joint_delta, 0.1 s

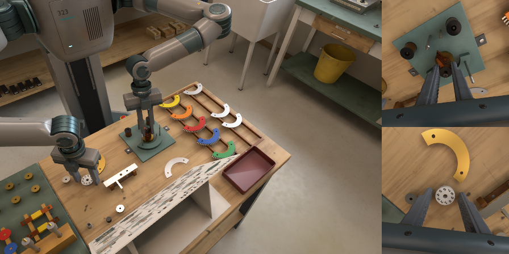R joints 89 50 -103 112 -96 77 -67, 553 -267 14, 0 0 -100, 76 65 0, 56. L joints 94 20 -104 119 -109 75 -96, 530 2 53, 24 -9 -97, 33 94 0, 23. Torso joints 649. Base. Camera 1067 -339 821, -44 48 -76, 66 75 9

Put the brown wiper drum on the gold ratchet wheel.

R501501500500502500499476 L500499500499501500500512 B500500500
